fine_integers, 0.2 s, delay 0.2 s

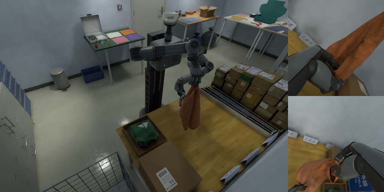R 572 -196 528, -5 3 -100, 91 -42 -6, 0, tips 21 51 120, 25 68 124, 6 51 126, -13 54 121. L 528 -183 262, 49 -86 -14, -87 -50 0, 24, tips 17 -26 124, 25 -67 125, 6 -67 125, -14 -67 121. Base. Camera 1048 -860 1103, -63 38 -68, 52 85 0
57172,-19586,52809,-26022,-16681,420,0,2105,5111,12025,2544,6784,12365,560,5139,12650,-1321,5414,12102,52848,-18288,26243,17120,-9895,14829,2398,1714,-2626,12356,2530,-6669,12471,560,-6679,12459,-1440,-6734,12107,0,0,0

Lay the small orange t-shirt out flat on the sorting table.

57170,-19579,52830,-26028,-16675,413,0,2049,6821,11094,2502,5719,12057,560,3862,11961,-1311,5409,12103,52761,-18693,26212,17118,-9898,14830,961,1718,-3328,12355,2501,-5854,12472,560,-5857,12459,-1411,-5914,12107,1,0,-1
